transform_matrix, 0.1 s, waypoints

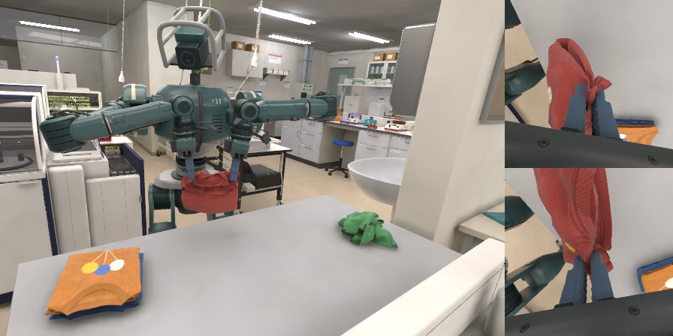R 300 -57 1023, 3 14 -99, 98 -22 -1, 7. L 338 68 1022, -2 -14 -99, 97 -23 1, 9. Base. Camera 1141 -193 1292, -89 36 -27, 36 93 6
right matrix: 0.218 0.976 0.026 0.300 0.965 -0.220 0.141 -0.057 0.143 -0.006 -0.990 1.023; gripper: 0.007
left matrix: 0.230 0.973 -0.022 0.338 0.963 -0.230 -0.137 0.068 -0.138 0.010 -0.990 1.022; gripper: 0.009
base: 0.000 0.000 0.000

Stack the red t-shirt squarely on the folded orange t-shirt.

right matrix: 0.166 0.986 0.018 0.300 0.976 -0.167 0.142 -0.059 0.143 -0.006 -0.990 1.023; gripper: 0.004
left matrix: 0.178 0.984 -0.018 0.330 0.974 -0.179 -0.141 0.068 -0.142 0.008 -0.990 1.022; gripper: 0.006
